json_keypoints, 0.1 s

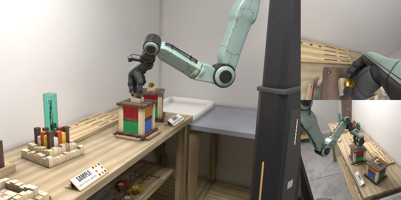R 424 339 178, 0 0 -100, 96 -28 0, 22, tips 18 29 149, 32 70 149, 9 72 150, -13 52 67. Base. Camera -707 1273 467, 73 -65 -21, -67 -74 1
{"arm": {"points": [425.0, 339.5, 298.0, 404.1, 344.9, 178.1, 444.8, 333.3, 177.9], "thumb": [18.2, 29.3, 148.9], "index": [31.6, 69.7, 149.2], "middle": [8.6, 71.7, 149.8], "ring": [-13.5, 51.5, 67.3]}, "base": [0.0, 0.0, 0.000]}

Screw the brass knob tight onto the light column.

{"arm": {"points": [426.1, 337.9, 297.9, 412.3, 341.3, 178.0, 438.9, 333.8, 177.9], "thumb": [20.2, 38.3, 146.9], "index": [30.6, 66.2, 148.2], "middle": [8.1, 67.2, 148.3], "ring": [-13.5, 51.6, 67.2]}}
